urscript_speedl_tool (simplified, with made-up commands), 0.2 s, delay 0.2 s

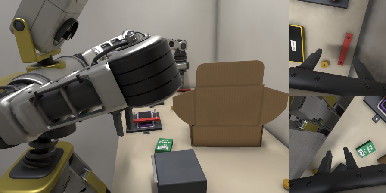R -89 310 560, 0 100 0, 62 0 78, 32. L 176 360 1134, 0 100 0, 5 0 100, 84. Base. Camera 423, -3 35 94, 100 9 0

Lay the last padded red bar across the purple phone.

right: speedl(in_tool([0.000, 0.000, 0.000, 0.00, 0.00, 0.00]), a=5)
right: rq_move(180)
left: speedl(in_tool([0.023, 0.005, 0.045, 0.03, -0.41, 0.00]), a=5)
left: rq_move(74)
set_base([0.000, 0.000, 0.00])
